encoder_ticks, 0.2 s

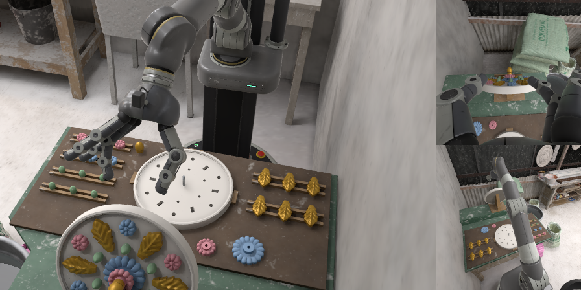R joints 1 41 -11 40 -9 62 73, 919 -82 1281, 72 -9 -69, -13 -99 -1, 85, tips 0 -57 176, 30 124 158, 0 52 178, -30 124 158. Torso joints 714. Camera 1484 138 1959, -70 -8 -70, -16 99 4
2054,2509,1922,2508,1947,2753,2879,85,0,-57,176,30,124,158,0,52,178,-30,124,158,714

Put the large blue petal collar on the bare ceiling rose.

1993,2519,1870,2456,1869,2928,2911,70,0,-52,176,30,125,157,0,40,168,-30,125,157,714
